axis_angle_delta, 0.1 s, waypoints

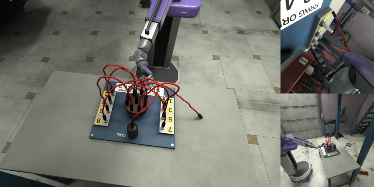R 764 -106 128, 94 -34 -4, 34 94 0, 7, tips 15 37 121, 24 60 122, 6 57 123, -8 29 68, -17 30 59. Base. Camera 1277 -67 823, -57 -5 -82, -12 99 2

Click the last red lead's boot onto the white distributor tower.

position: -0.1 0.0 -0.3; rotation: 0.71 -0.56 -0.43 0.3; gripper: 0.0; thumb: 1.2 5.2 -4.5; index: -0.6 -3.4 -1.7; middle: -0.3 -3.2 -2.3; ring: 0.0 0.0 -0.3; little: 0.0 0.1 -0.1
base: 0.0 0.0 -0.1
